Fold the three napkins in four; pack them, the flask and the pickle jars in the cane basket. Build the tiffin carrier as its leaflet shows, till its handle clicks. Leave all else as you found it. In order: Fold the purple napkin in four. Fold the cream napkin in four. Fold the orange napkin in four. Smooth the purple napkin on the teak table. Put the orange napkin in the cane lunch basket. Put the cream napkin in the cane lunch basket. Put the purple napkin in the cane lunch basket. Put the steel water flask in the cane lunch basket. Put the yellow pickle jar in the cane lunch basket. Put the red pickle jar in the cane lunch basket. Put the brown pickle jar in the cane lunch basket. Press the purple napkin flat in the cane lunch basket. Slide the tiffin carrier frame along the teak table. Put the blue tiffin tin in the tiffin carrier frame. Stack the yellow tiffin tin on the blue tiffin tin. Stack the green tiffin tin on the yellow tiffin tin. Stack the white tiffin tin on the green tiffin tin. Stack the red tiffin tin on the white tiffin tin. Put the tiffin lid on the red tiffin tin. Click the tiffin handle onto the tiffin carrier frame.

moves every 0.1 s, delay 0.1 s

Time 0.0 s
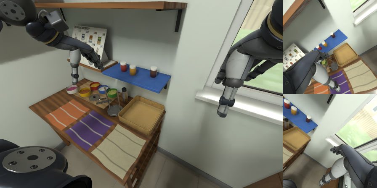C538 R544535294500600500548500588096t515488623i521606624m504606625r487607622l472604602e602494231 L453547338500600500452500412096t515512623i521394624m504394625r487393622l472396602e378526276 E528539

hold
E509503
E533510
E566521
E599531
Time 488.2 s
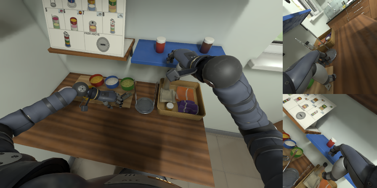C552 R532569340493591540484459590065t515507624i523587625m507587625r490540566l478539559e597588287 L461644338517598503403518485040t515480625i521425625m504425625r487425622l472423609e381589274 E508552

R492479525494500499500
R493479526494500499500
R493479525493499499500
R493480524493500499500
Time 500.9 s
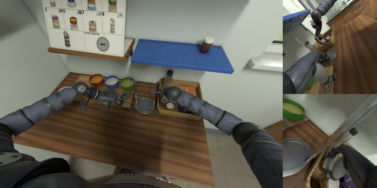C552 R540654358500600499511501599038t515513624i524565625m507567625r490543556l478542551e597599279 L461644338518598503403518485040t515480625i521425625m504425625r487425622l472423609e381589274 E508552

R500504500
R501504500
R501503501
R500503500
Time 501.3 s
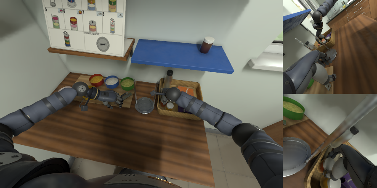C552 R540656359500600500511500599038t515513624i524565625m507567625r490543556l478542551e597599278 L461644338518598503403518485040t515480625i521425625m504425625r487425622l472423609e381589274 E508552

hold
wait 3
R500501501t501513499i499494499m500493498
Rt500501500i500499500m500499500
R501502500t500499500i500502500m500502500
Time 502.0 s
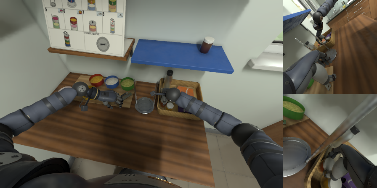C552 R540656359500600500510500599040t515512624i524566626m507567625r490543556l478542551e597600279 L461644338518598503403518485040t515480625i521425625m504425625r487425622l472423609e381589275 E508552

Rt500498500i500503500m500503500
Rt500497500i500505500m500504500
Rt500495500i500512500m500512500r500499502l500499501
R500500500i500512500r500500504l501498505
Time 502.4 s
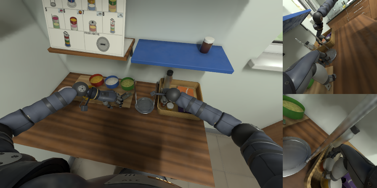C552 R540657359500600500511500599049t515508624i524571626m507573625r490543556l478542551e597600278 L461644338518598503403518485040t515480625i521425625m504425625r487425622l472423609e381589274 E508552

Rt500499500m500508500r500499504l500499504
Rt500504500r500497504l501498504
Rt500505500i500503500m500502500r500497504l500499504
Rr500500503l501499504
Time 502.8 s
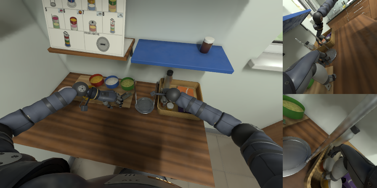C552 R540657359500600500511500599057t515509624i524581626m507581625r490540562l478539556e597600278 L461644338518598503403518485040t515480625i521425625m504425625r487425622l472423609e381589274 E508552

Rr500501504l500500503
Rt500502500r500500502
R500499500r500500502l500500501
R500493500r500499501
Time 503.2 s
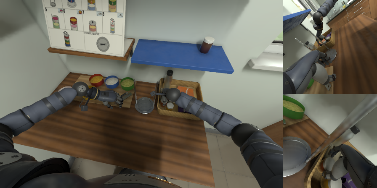C552 R540657359500600500510500599057t515510624i524582626m507582625r490541565l478539559e596600278 L461644338518598503403518485040t515480625i521425625m504425625r487425622l472423609e381589274 E508552

R500486500t501500500i500501500m500501500
R500482500t500499500
R501482500t500498500i500502500m500502500
R500483500
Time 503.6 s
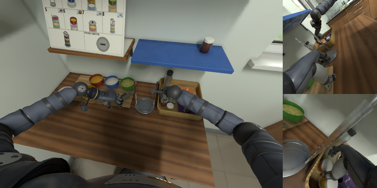C552 R540650359500600500511500599058t515510624i524583626m507583625r490540566l478539559e598598279 L461644338518598503403518485040t515480625i521425625m504425625r487425622l472423609e381589274 E508552

R500484500t500499500
R500490500
hold
R500500500
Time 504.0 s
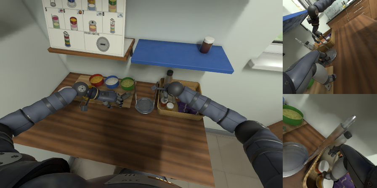C552 R540645359500600500511500599060t515509624i524584626m507584625r490540566l478539559e599596280 L461644338518598503403518485040t515480625i521425625m504425625r487425622l472423609e381589274 E508552

hold
R500499499t500499500i500501500m500501500
R502493495501500500500
R504487490503500500500i500502500m500502500e511494495
R505483486503500499500t500499500i500501500
R506482485503500499500t500498500i500502500m500502500
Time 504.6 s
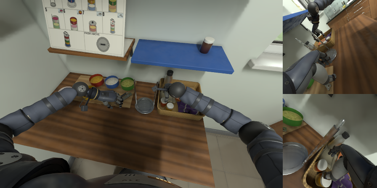C552 R542641355500600503510497599062t515509624i524586626m507586625r490540566l478539559e602595278 L461644338518598503403518485040t515480625i521425625m504425625r487425622l472423609e381589274 E508552

R506481485504500500500
R505481484504500500500t500498500
R504479483505500499500
R503478482506500499500
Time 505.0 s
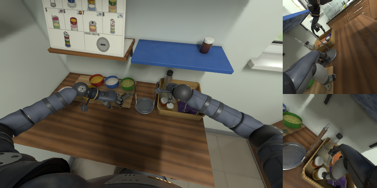C552 R544632348501599510510490599065t515507624i524587626m507587625r490540566l478539559e608594274 L461644338518598503403518485040t515480625i521425625m504425625r487425622l472423609e381589274 E508552

R500477481507499499500
R498477481507499499500
R497476480508500499500
R497474480509500499500e508495496
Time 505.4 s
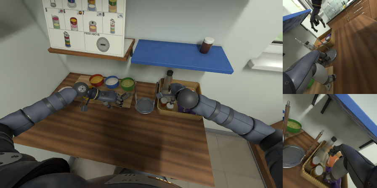C552 R543622341502598522509478597065t515506624i524587626m507587625r490540566l478539559e612593270 L461644338518598503403518485040t515480625i521425625m504425625r487425622l472423609e381589274 E508552

R499473481508499500500
R502472484507499500500
R506471489507500499500
R509468493506500499500
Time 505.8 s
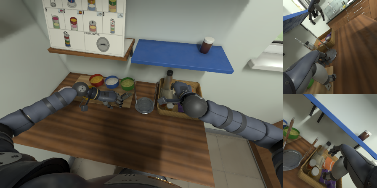C552 R544609334503594534509466594065t515506624i524587626m507587625r490540566l478539559e616590268 L461644338518598503403518485040t515480625i521425625m504425625r487425622l472423609e381589274 E508552

R511467495505499499500
R511467496505499499500
R513466498505500500500e512481498
R514466500503500500500
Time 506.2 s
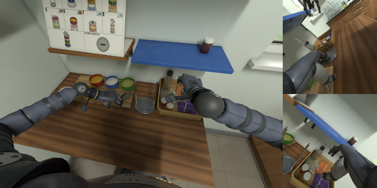C552 R549594333503591541508459591065t515506624i524587626m507587625r490540566l478539559e621583267 L461644338518598503403518485040t515480625i521425625m504425625r487425622l472423609e381589274 E508552

R514466502501499500500
R514467503
R515467503
R516467504
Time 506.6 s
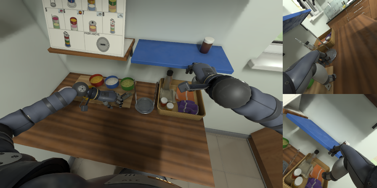C552 R556580334503591542507458591065t515506624i524587626m507587625r490540566l478539559e625575266 L461644338518598503403518485040t515480625i521425625m504425625r487425622l472423609e381589274 E508552

R516468507499499500500
R517470511497499500500e506479500
R517473517495500500500
R517476522494500500500
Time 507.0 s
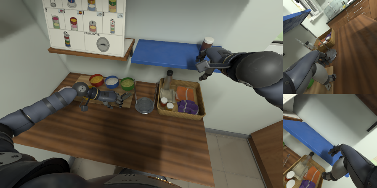C552 R563567338503593538506462592065t515506624i524587626m507587625r490540566l478539559e627566267 L461644338518598503403518485040t515480625i521425625m504425625r487425622l472423609e381589275 E508552

R517478524493500501500
R517478524493500501500
R517478523493500500500
R516480523493500500500
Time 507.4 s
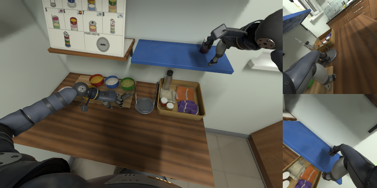C552 R570557348502596527506473596065t515506624i524587626m507587625r490540566l478539559e625560273 L461644338518598503403518485040t515480625i521425625m504425625r487425622l472423609e381589274 E508552

R514488526493500500500
R511496530494500500500
R510500531494501500500
R510501531495501500500
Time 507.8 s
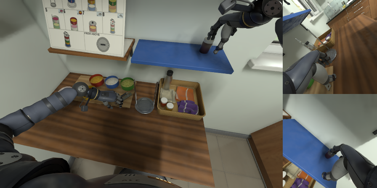C552 R576554360501599517506483598065t515506624i524587626m507587625r490540566l478539559e619557280 L461644338518598503403518485040t515480625i521425625m504425625r487425622l472423609e381589274 E508552

R510501529495500500500
R510500528495500501500
R509500526495500501500
R508500525496500500500
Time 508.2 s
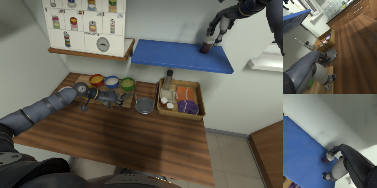C552 R580555372500600508506492599065t515506624i524587626m507587625r490540566l478539559e613553287 L461644338518598503403518485040t515480625i521425625m504425625r487425622l472423609e381589274 E508552

R508501524496500500500
R508500523496500500500
R507500521496500500500
R506500518497500500500
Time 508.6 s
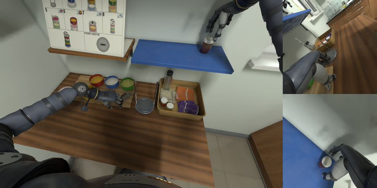C552 R583555382500600501506499600065t515506624i524587626m507587625r490540566l478539559e606549293 L461644338518598503403518485040t515480625i521425625m504425625r487425622l472423609e381589274 E508552

R504500511
R502500503500501499500
hold
R500499499500500500500
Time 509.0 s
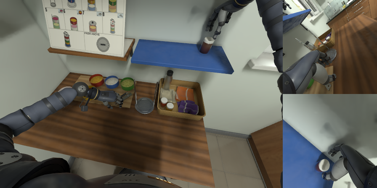C552 R584555385500600500507500600065t515506624i524587626m507587625r490540566l478539559e603547295 L461644338518598503403518485040t515480625i521425625m504425625r487425622l472423609e381589274 E508552

hold
hold
R500503501
R500506501
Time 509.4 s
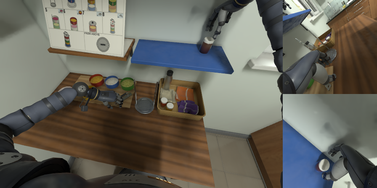C552 R584555385500600500507500600065t515506624i524587626m507587625r490540566l478539559e603547295 L461644338518598503403518485040t515480625i521425625m504425625r487425622l472423609e381589274 E508552

R501509501
R501510500e504503497
R501511500
R500510500501500500500i500501500
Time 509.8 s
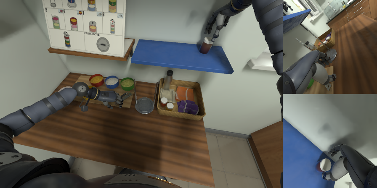C552 R585560385500600500507500600065t515506624i524587626m507587625r490540566l478539559e604549294 L461644338518598503403518485040t515480625i521425625m504425625r487425622l472423609e381589274 E508552

R500511500t500506500i500498500m499497500
R500510500t500502500m500499500
R500509500t500508500i500497500m500496500r500500499
R500507500t500499500i500499500m500501500r500500501
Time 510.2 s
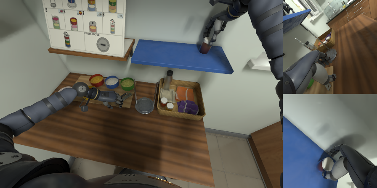C552 R585564386500600500507500600060t515510625i524585626m507585625r490540566l478539559e605552293 L461645338518598503403518485040t515480625i521425625m504425625r487425622l472423609e381589274 E508552

R500504500
Rm500501500r500500501
hold
Rt500504500i500496500m500495500
hold
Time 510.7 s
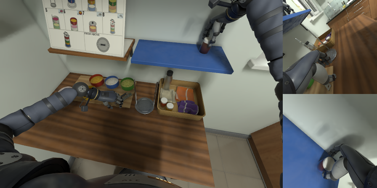C552 R585565386500600500507500600061t515509624i524585626m506585625r490540566l478539559e606553293 L461644338518598503403518485040t515480625i521425625m504425625r487425622l472423609e381589274 E508552

Rt500505500i500496500m500495500
Rt500504500i500495500m500495500
Rt500504500i500495500m500495500
Rt500499500i500495500m500495500
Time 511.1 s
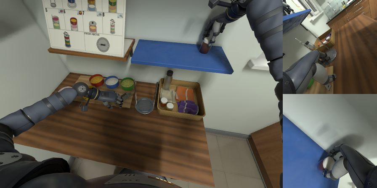C552 R585565386500600500507500600052t515513625i524580626m506580625r490540566l478539559e606553293 L461644338518598503403518485040t515480625i521425625m504425625r487425622l472423609e381589274 E508552

Ri500494500m500495500
Ri500494500m500495500
Ri500494500m500495500
Ri500494500m500495500
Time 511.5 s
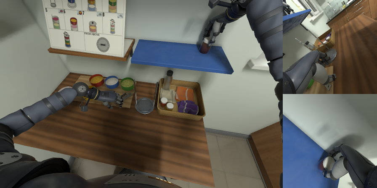C552 R585565386500600500507500600045t515512625i524572626m506573625r490540566l478539559e606553293 L461644338518598503403518485040t515480625i521425625m504425625r487425622l472423609e381589274 E508552

Ri500494500m500495500
Ri500496500m500500499
Rt501512499i499496499m500497499r500500499l501500499
Rt502523496i499492497m500493497r500500497l501500497
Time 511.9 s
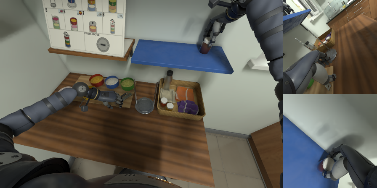C552 R585565386500600500507500600043t515511625i524567626m506569625r490540566l478539559e606553293 L461644338518598503403518485040t515480625i521425625m504425625r487425622l472423609e381589274 E508552

Rt502530494i498488496m499488496
Rr500500497
Rt502528494i498485496m499486495r500500497l501501497
Rr500500497
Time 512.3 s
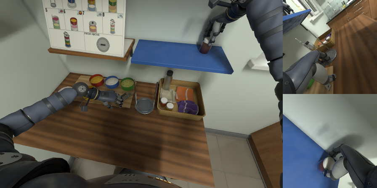C552 R585565386500600500507500600038t515515624i523568625m506569625r490540563l479539556e606553293 L461644338518598503403518485040t515480625i521425625m504425625r487425622l472423609e381589274 E508552

Rr500500497
Rt501528494r500500497l500500498
hold
hold
Rr500501498l500501498
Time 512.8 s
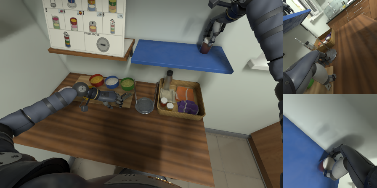C552 R585565386500600500507500600038t515514624i524567625m506568625r490540559l479540553e606553293 L461644338518598503403518485040t515480625i521425625m504425625r487425622l472423609e381589274 E508552

hold
hold
Rr499501499l500501499
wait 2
R499493498r500502499
R499487494
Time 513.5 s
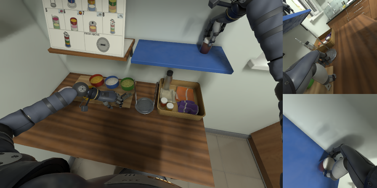C552 R584564385500600500507500600038t515514624i524567625m506568625r490541557l478542551e605552293 L461644338518598503403518485040t515480625i521425625m504425625r487425622l472423609e381589274 E508552

R497487489
R495492485
R492496482501500500500
R492498480
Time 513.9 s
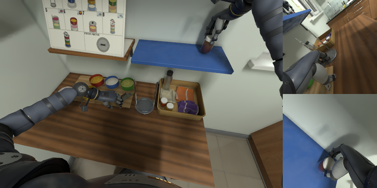C552 R582561380500600501507499600038t515514624i524567625m506568625r490543556l478542551e609553291 L461644338518598503403518485040t515480625i521425625m504425625r487425622l472423609e381589274 E508552

R491499479501500500500
R490498478501500500500
R490498478501500500500
R490498477501500500500
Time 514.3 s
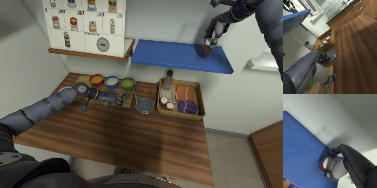C552 R578560370501600503507497600038t515514624i524567625m506568625r490543556l478542551e613555287 L461644338518598503403518485040t515480625i521425625m504425625r487425622l472423609e381589274 E508552

R489498476502500500500
R489499475e511502489
R489499475501500500500
R489498475502500500500
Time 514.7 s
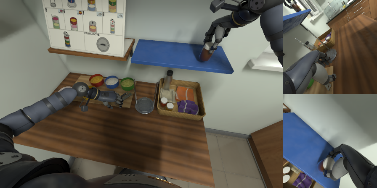C552 R573560360501600506507494600038t515514624i524567625m506568625r490543556l478542551e617556282 L461644338518598503403518485040t515480625i521425625m504425625r487425622l472423609e381589274 E508552

R488500474502499500500
R488503473503499500500
R488505473503499500500
R488505473503498500500
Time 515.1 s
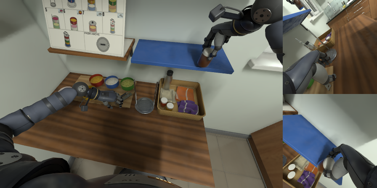C552 R568561349501599511506489599038t515514624i524567625m506568625r490543556l478542551e621559278 L461644338518598503403518485040t515480625i521425625m504425625r487425622l472423609e381589274 E508552

R487504472504498500500
R487505473504498500500
R488511477503498500500
R490516483502499500500
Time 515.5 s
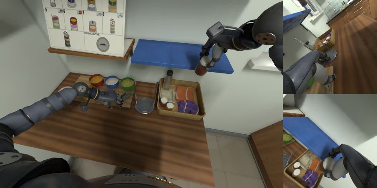C552 R563564338501599517503483598038t515514624i524567625m506568625r490543556l478542551e624562274 L461644338518598503403518485040t515480625i521425625m504425625r487425622l472423609e381589274 E508552

R491523489501499500500
R491528494
R491530496501499501500
R491530496e504513490
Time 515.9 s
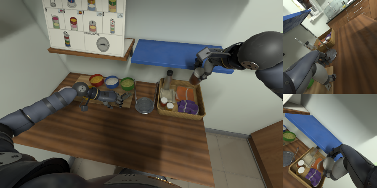C552 R559576334500598519502481598038t515514624i524567625m506568625r490543556l478542551e625568270 L461644338518598503403518485040t515480625i521425625m504425625r487425622l472423609e381589274 E508552

R492530495501499500500
R492530495
R494531498500498500500
R496531500499498500500
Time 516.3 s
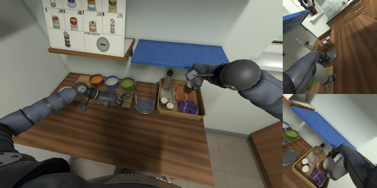C552 R555589333500598520500480598038t515514624i524567625m506568625r490543556l478542551e625574266 L461644338518598503403518485040t515480625i521425625m504425625r487425622l472423609e381589274 E508552

R499531502498499500500
R501530503497499500500
R501530503497499500500
R500531503497498500500
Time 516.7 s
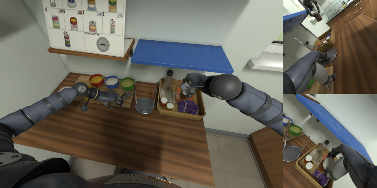C552 R555603334499599516498484599038t514514624i524567625m506568625r490543556l478542551e625579263 L461644338518598503403518485040t515480625i521425625m504425625r487425622l472423609e381589274 E508552

R500530503498498500500
R500529504498499500500
R501526508497499500500e497506500
R502523514497499500500e496504504
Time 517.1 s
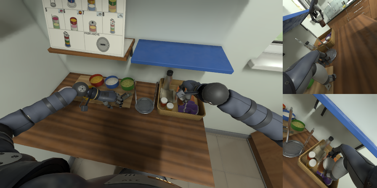C552 R555616336499599511496488599038t515514624i524567625m506568625r490543556l478542551e624584261 L461644338518598503403518485040t515480625i521425625m504425625r487425622l472423609e381589274 E508552

R503520519497499500500e494504507
R502518521496499500500
R503517522496499499500
R503516522497499500500
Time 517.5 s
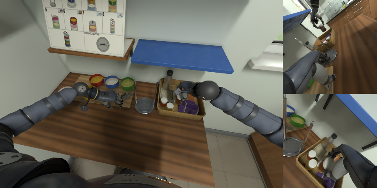C552 R557625345500600506494494600038t514514624i524567625m506568625r490543556l478542551e620585265 L461644338518598503403518485040t515480625i521425625m504425625r487425622l472423609e381589274 E508552

R503516521497499500500
R503517519497499500500
R502518517498499500500
R502519515498500500500
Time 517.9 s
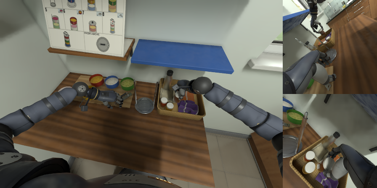C552 R558632353499600501493499600038t514514624i524567625m506568625r490543556l478542551e616588269 L461644338518598503403518485040t515480625i521425625m504425625r487425622l472423609e381589274 E508552

R501520510
R500520505
R500521501500500499500
R500521500
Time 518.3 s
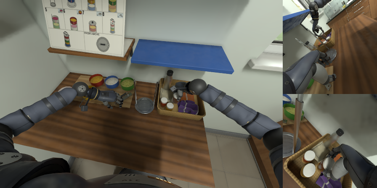C552 R558642356500600500493500600038t514514624i524567625m506568625r490543556l478542551e613591270 L461644338518598503403518485040t515480625i521425625m504425625r487425622l472423609e381589274 E508552

R500520499
R500519499e498504498
R500517500
R500515500
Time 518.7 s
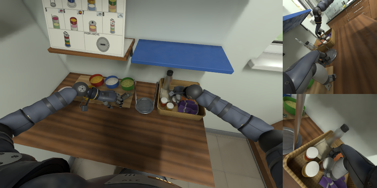C552 R558650356500600500493500600038t514514624i524567625m506568625r490543556l478542551e612594270 L461644338518598503403518485040t515480625i521425625m504425625r487425622l472423609e381589274 E508552

R500509499
hold
R500499500
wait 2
R500501500
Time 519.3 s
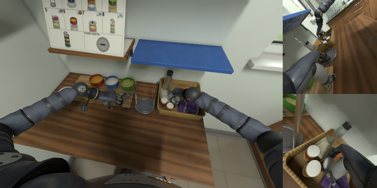C552 R558653356500600500493500600038t514514624i524567625m506568625r490543556l478542551e611595269 L461644338518598503403518485040t515480625i521425625m504425625r487425622l472423609e381589274 E508552

R500502500
R500504500
R500504500
R500504500
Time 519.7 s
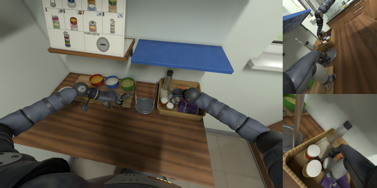C552 R558655356500600500493500600038t514514624i524567625m506568625r490543556l478542551e610595269 L461644338518598503403518485040t515480625i521425625m504425625r487425622l472423609e381589274 E508552

R500504500
R501504500
R501503500
hold
